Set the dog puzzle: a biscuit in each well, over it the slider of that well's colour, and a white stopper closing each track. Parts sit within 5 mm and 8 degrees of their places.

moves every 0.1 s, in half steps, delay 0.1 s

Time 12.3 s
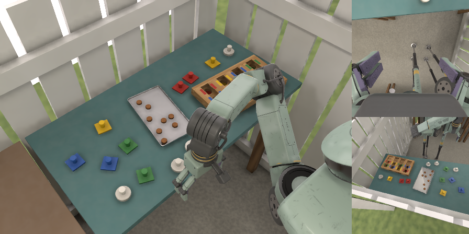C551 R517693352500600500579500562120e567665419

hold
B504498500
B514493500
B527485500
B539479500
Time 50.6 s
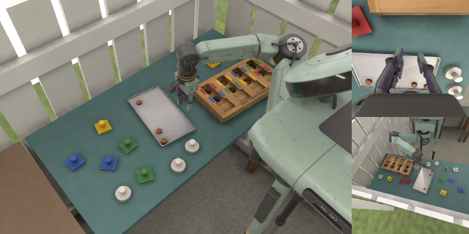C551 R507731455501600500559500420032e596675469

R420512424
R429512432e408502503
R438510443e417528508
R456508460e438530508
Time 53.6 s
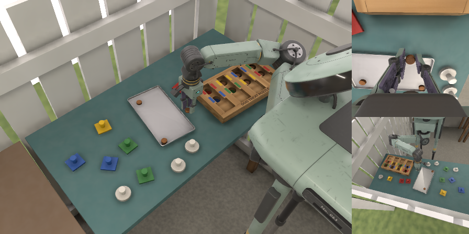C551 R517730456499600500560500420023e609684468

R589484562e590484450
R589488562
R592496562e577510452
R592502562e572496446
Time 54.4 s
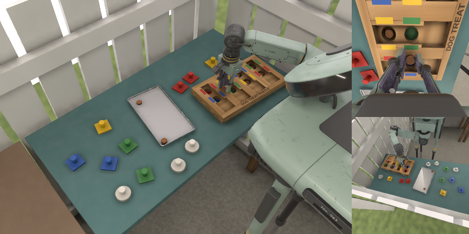C551 R555729482499600500560500420023e639686448

R532518522
R517514511
hold
hold
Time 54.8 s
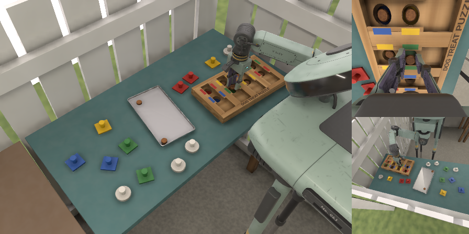C551 R561733486500600500560500420023e641688447

hold
R500500500500500500509
hold
hold
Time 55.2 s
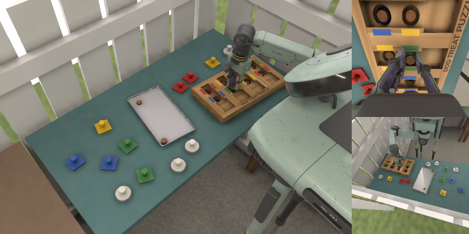C551 R561733486500600500560500420025e641688447

hold
hold
hold
R488496498
R468488494
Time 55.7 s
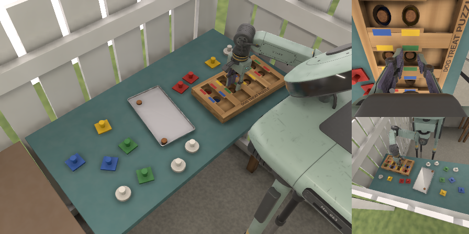C551 R561733486500600500560500420032e641688447

R440482491
R409478486
R391482483
R386488482
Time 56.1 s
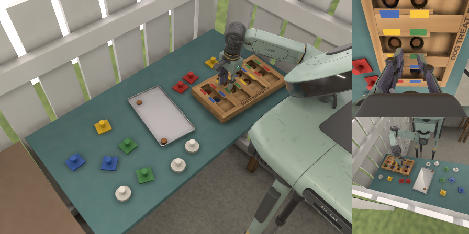C551 R547729484500600500560500420032e628683457

R388494481
R386498482
R385502481502500501500
R388504484
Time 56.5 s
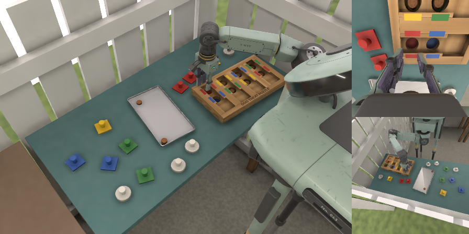C551 R523728480500600500560499420032e608678467

R389508482
R386510482
R386512482
R385514484
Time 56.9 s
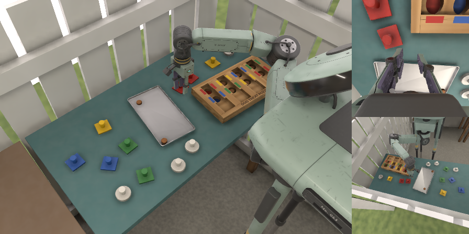C551 R499730476501600500560500420032e586677472

R388514484
R388514484
R394514483
R408512485
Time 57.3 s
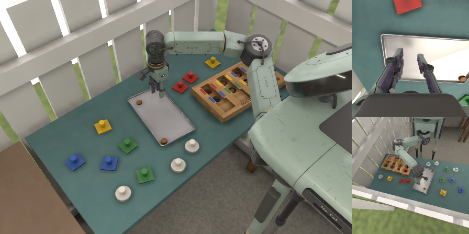C551 R478732473501600500560500420032e568678473

R428510489
R453510494
R476506498
R492502501
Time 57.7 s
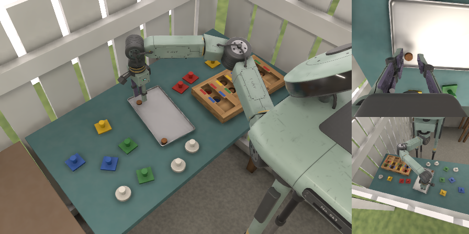C551 R462735470501600500560500420032e552680470

hold
hold
hold
R500514500
R502528501
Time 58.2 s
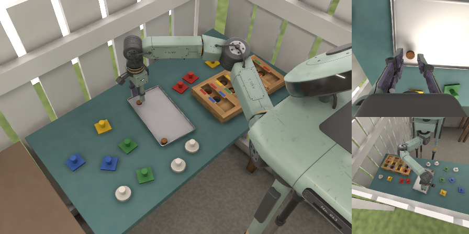C551 R461735471500600500560500420032e552681470

R500532503
R499524502500500500490
R500514500
R500508500
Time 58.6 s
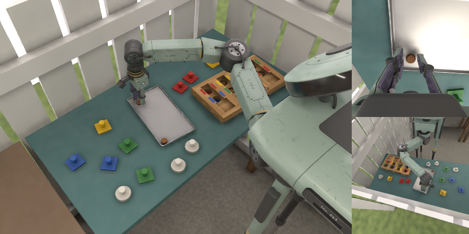C551 R461740471500600500560500420032e552683471

hold
hold
hold
R503500500
R519494503
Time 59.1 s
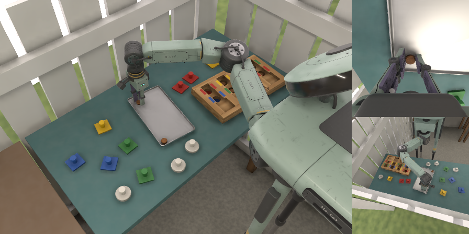C551 R461741471500600500560500420023e552683471

R539486507
R565480513
R586476516
R599474519
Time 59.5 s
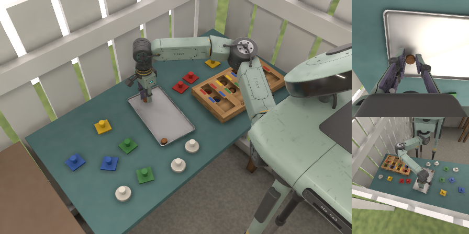C551 R474737473500600501560501420023e565681473

R599470519
R599472519
R598474517
R601474517
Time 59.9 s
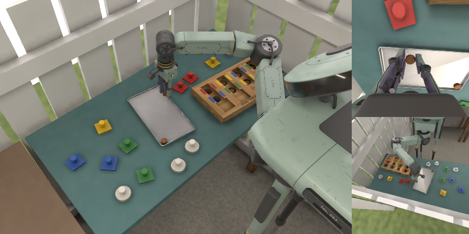C551 R495731477499600501560501420023e585678472

R599478519
R601484520
R598492517
R598502517
